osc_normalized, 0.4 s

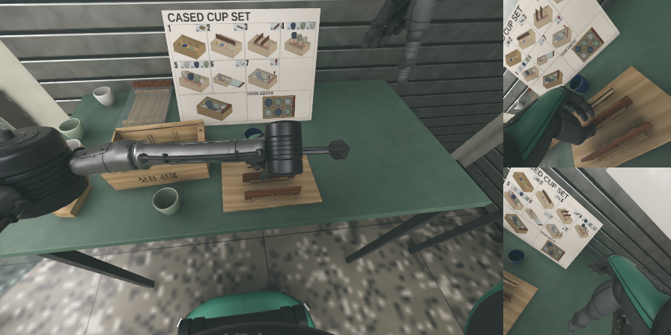R 477 -273 1091, 0 0 -100, 100 0 0, 96, tips 15 -12 123, 21 106 124, 4 106 125, -13 107 122, -28 104 102. L 427 -70 854, -1 9 -100, -100 -2 0, 12, tips 15 -34 125, 24 -61 126, 6 -61 125, -10 -40 66, -22 -39 60. Base. Camera 146 -9 1259, 58 -7 -81, -10 -99 2

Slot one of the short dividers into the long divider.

[0.000, 0.000, 0.000, 0.000, 0.000, 0.000, -1.00, 0.000, 0.000, 0.000, 0.000, 0.000, 0.000, 0.000, 0.000, 0.000, 0.000, 0.000, 0.000, 0.000, 0.000, 0.000, -0.005, 0.005, -0.050, 0.000, 0.000, 0.000, 0.99, 0.001, -0.053, 0.001, 0.001, 0.048, 0.001, 0.000, 0.048, 0.001, 0.000, 0.000, 0.000, 0.000, 0.000, 0.000, 0.000, 0.000, 0.000]
